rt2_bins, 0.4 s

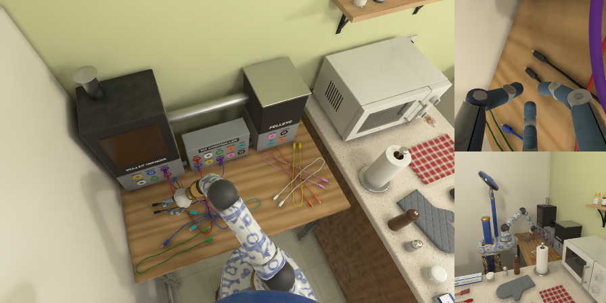R 512 319 59, 10 76 -64, -8 -64 -77, 24, tips 0 -20 147, 18 10 147, -17 10 147. Base. Camera 9 180 1335, 47 -15 -87, -32 -95 -1

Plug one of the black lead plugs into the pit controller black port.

0 133 155 121 128 128 122 212 128 128 128 128 128 128 128 128 128 128 128 128
